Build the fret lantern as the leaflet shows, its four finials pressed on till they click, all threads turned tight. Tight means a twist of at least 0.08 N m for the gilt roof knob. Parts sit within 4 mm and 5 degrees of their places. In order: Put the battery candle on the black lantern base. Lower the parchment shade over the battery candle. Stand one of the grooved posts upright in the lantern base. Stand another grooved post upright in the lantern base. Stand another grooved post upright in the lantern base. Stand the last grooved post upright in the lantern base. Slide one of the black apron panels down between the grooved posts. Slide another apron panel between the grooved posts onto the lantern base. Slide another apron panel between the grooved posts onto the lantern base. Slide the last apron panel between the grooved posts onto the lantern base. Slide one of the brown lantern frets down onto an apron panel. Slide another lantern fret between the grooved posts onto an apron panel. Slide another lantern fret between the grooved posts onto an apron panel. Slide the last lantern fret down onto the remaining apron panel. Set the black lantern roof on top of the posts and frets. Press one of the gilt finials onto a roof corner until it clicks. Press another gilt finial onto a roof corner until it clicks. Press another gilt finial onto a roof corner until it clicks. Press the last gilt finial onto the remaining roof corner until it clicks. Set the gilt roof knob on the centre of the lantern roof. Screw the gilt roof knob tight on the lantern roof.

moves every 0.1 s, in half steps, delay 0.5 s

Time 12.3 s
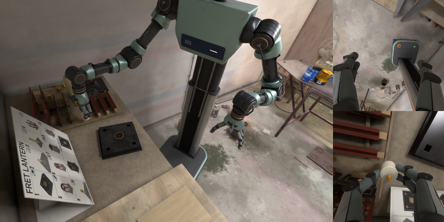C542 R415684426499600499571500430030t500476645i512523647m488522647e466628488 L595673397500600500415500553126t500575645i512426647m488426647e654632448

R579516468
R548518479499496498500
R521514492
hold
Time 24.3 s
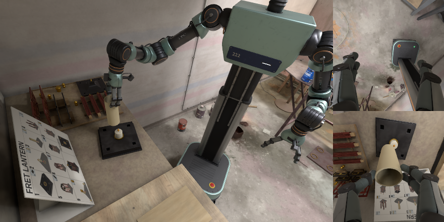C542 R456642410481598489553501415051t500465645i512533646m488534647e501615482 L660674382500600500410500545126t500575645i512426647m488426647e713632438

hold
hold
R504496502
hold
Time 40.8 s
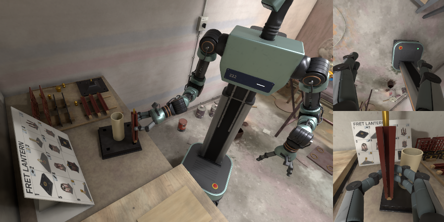C542 R483668399414526457455499589017t500482644i512517646m488515646e565671495 L663701382500600500410500544126t500575645i512426647m488426647e717659438

hold
hold
hold
R501500502501500502500
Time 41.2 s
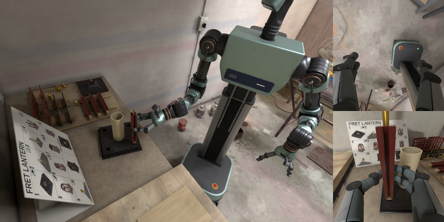C542 R482669398411525461460499592017t500482644i512517646m488515646e567671491 L663701381500600500410500544126t500575645i512426647m488426647e717659438

R499504503
R499510503501500502500
R499510503
R501510502
R501510502
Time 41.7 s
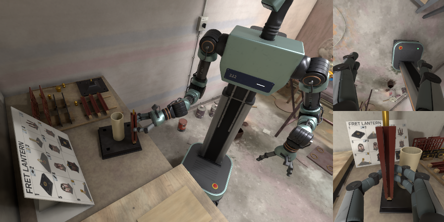C542 R482669398411525461460499592017t500482644i512517646m488515646e567671491 L663701381500600500410500544126t500575645i512426647m488426647e717659438

R502512503
R501498502
hold
hold
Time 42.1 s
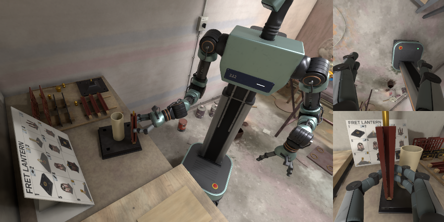C542 R482670398411524462460497592017t500482644i512517646m488515646e567671491 L663701381500600500410500544126t500575645i512426647m488426647e717659438

hold
hold
hold
R502496503
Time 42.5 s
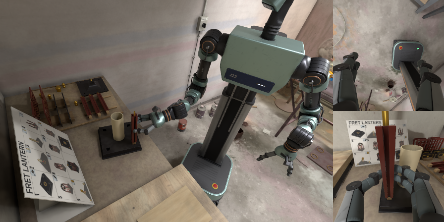C542 R483671398411524461460498592017t500482644i512517646m488515646e568671491 L664701382500600500410500544126t500575645i512426647m488426647e717659438

R501492502
R501492502
R502496503498502501500
R505502504
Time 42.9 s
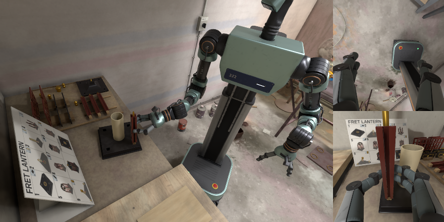C542 R482671398411524462460497592017t500482644i512517646m488515646e568671491 L663701381500600500410500544126t500575645i512426647m488426647e717659438

R504506502
R501508502
R499508503
R499510503
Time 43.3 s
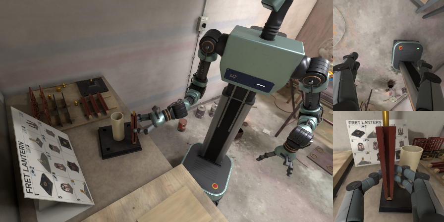C542 R482670398411524461460497591017t500482644i512517646m488515646e568671491 L663701381500600500410500544126t500575645i512426647m488426647e717659438

R499508503
R501508502
R501510502
R501510502
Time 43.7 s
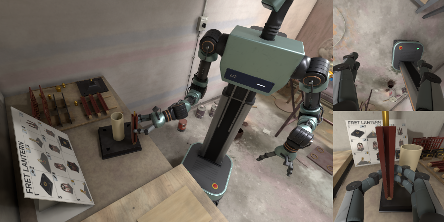C542 R483671398410523462461498592017t500482644i512517646m488515646e569671491 L663701381500600500410500544126t500575645i512426647m488426647e717659438

R501508502
R501506502
hold
hold
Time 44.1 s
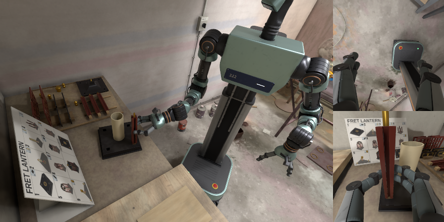C542 R483674398410523462461498592017t500482644i512517646m488515646e569671491 L663701381500600500410500544126t500575645i512426647m488426647e717659438

R499502503t500515494i500487495m500487495
Rt500504499i500497499m500497499
Rt500499500i500501500m500501500
Rt500498500i500502500m500502500
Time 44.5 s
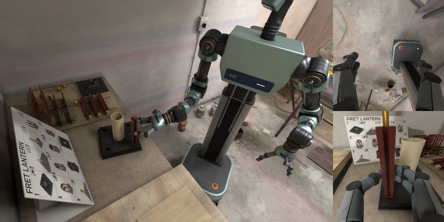C542 R483676398410523462461498592017t500482644i512517646m488515646e569671492 L663701381500600500410500544126t500575645i512426647m488426647e717659438

R501500502t500497500i500503500m500503500
R501496502t500497500i500504500m500504500
Rt500497500
R502492503i500503500m500505500
R515480510t500498500
R528468516t500496500i500504500m500505500
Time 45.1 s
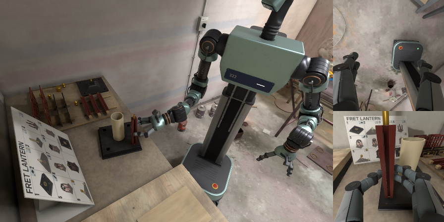C542 R483676398410523462460498592022t500479645i512519646m488518646e569671492 L663701381500600500410500544126t500575645i512426647m488426647e717659438

R531464517499500494500t500495500i500505500m500505500
R523472517498500485500
R517494518498500469500
R515520522497498455500
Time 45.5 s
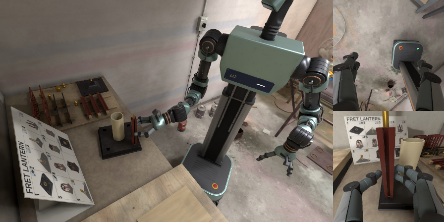C542 R483675398410524462461498592029t500476645i512523646m488522646e569671492 L663701381500600500410500544126t500575645i512426647m488426647e717659438

R516540523496498442500
R517552525497498435500
R518558524497498435500
R518560524495496436500
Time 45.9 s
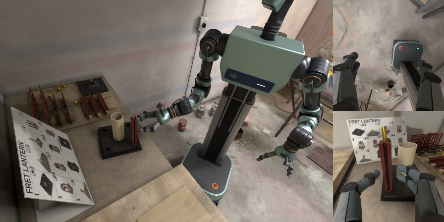C542 R489669402413530462461502592039t500472645i512527646m488527646e575671493 L664701381500600500410500544126t500575645i512426647m488426647e717659438

R517556522496498442500
R514546520499498450500
R511534515500498463500
R508522509499500475500
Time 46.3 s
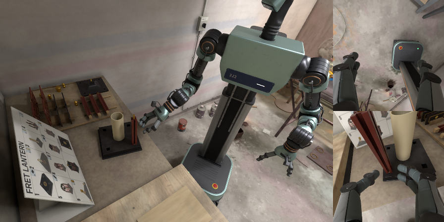C542 R493679406433563460464520591040t500471645i512528646m488528646e559670500 L663701381500600500410500544126t500575645i512426647m488426647e717659438

R505510504499500487500
R504502502
hold
hold
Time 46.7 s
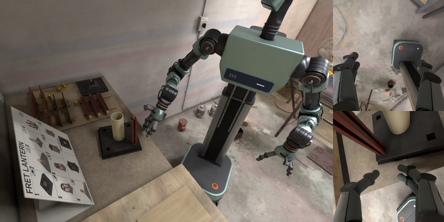C542 R497691411463583458473534590040t500471645i512528646m488528646e533658512 L663701382500600500410500544126t500575645i512426647m488426647e717659438

hold
R500492500e498492501 L501492502e500494500
R500482500e498480501 L501482502e500482500
R501470502e498470501 L501470502e500470500
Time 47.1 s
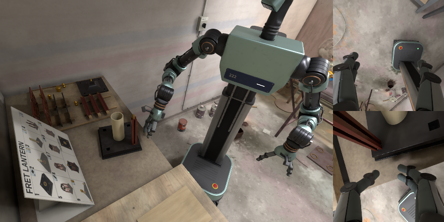C542 R498694412470585458476536590040t500471645i512528646m488528646e527654514 L663701382500600500410500544126t500575645i512426647m488426647e717659438

R501458502e498460501 L501460502e501462497
R501450502e494454501 L501450502e503458494
R501446502e491452501 L500448500e505456493
R501454502e496456500 L500454500e502458496
R501458502e500460500 L503458501e502458499
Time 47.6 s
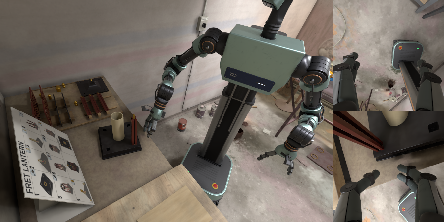C542 R498691411470585457476537590040t500471645i512528646m488528646e526652514 L663698382500600500410500544126t500575645i512426647m488426647e717658438

R501458502e500458500 L503458501e500458500
R501456502e500458500 L501458502e500458500
R501460502e500460500 L501460502e499460503
R501458502e500460500 L501458502e500458500
